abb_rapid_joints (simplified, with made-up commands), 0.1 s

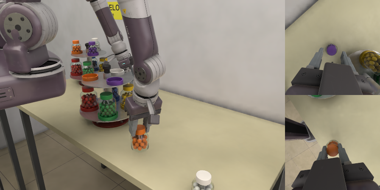R joints 35 8 73 86 41 27 -157, 301 -278 118, 6 33 -94, 99 -14 1, 36. L joints -3 44 31 82 63 12 -95, 535 124 115, 28 -20 -94, -60 -80 -1, 59. Torso joints 836. Base. Camera -46 -817 493, 52 77 -38, 83 -56 -2
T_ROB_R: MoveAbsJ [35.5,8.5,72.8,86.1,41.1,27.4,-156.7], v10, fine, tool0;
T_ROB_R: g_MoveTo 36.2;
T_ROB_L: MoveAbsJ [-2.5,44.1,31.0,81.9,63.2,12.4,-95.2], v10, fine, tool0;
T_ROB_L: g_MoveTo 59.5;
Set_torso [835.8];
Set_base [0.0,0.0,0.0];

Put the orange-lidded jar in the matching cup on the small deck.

T_ROB_R: MoveAbsJ [34.3,-0.8,67.6,96.2,36.8,31.0,-150.1], v500, fine, tool0;
T_ROB_R: g_MoveTo 26.6;
T_ROB_L: MoveAbsJ [-2.5,44.0,31.1,81.9,63.3,12.4,-95.3], v10, fine, tool0;
